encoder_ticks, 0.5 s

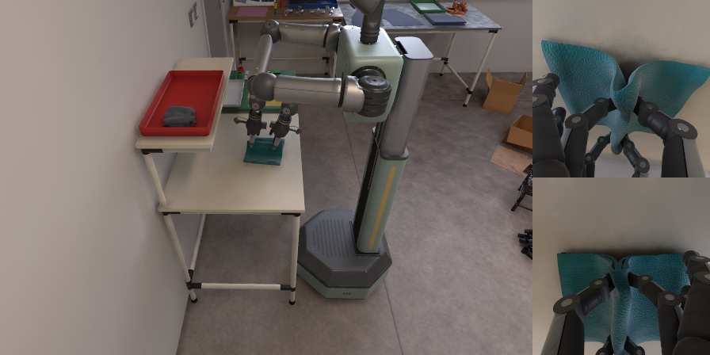R joints 95 20 -120 103 -62 -11 -96, 504 -97 49, 15 -4 -99, -3 -100 3, 5, tips 0 -13 145, 23 78 145, 0 10 146, -23 84 143. L joints 93 -7 -119 109 -63 -25 110, 396 -89 48, 30 -11 -95, 7 99 -10, 5, tips 0 19 143, 23 -78 145, 0 -4 145, -23 -78 145. Torso joints 768. Base. Camera 366 1243 1039, 4 -74 -67, -100 -3 -2
3127,2270,680,3223,1342,1922,955,5,0,-13,145,23,78,145,0,10,146,-23,84,143,3101,1971,699,3283,1337,1761,3299,5,0,19,143,23,-78,145,0,-4,145,-23,-78,145,768,0,0,2048

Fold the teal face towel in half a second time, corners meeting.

3144,2272,692,3245,1324,1932,974,0,0,12,131,23,78,145,0,-26,123,-23,90,139,3117,1976,717,3308,1316,1771,3320,0,0,-3,134,23,-78,145,0,28,123,-23,-78,145,768,0,0,2048
